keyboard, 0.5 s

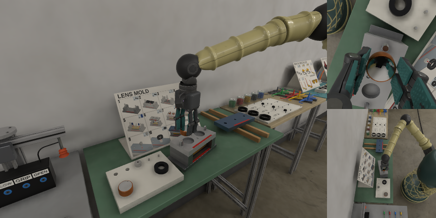R 83 311 560, -1 100 0, -69 0 73, 47. Camera 475, -1 38 92, 100 2 0

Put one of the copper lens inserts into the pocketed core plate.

> d63 f22 w61 x12
